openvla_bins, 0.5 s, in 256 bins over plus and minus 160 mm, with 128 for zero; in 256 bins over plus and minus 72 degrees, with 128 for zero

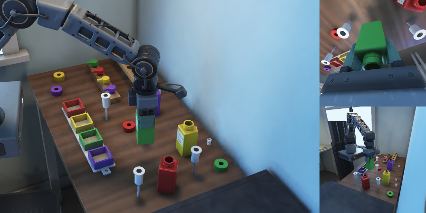R -42 32 1222, -3 79 62, 17 61 -77, 49. Base. Camera 1728, 5 -79 -62

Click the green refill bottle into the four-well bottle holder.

50 96 147 129 117 119 100 128 128 128
